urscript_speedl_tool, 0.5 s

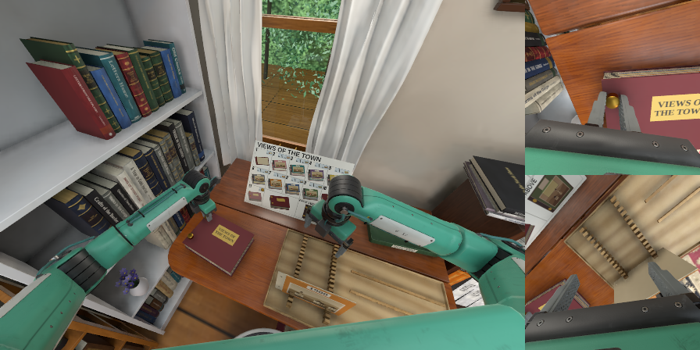R 192 554 285, 0 100 1, 62 1 -78, 110. L -219 714 460, 0 100 -1, 73 0 -69, 21. Base. Head -6 45. Camera 777, 1 71 70, 100 -2 0

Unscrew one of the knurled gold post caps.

speedl(in_tool([0.000, 0.000, 0.000, 0.00, 0.00, 0.00]), a=5) # right
rq_move(0) # right
speedl(in_tool([0.001, 0.001, 0.002, -0.01, -0.02, -1.95]), a=5) # left
rq_move(254) # left
set_base([0.000, 0.000, 0.000])
set_head([0.00, 0.00])
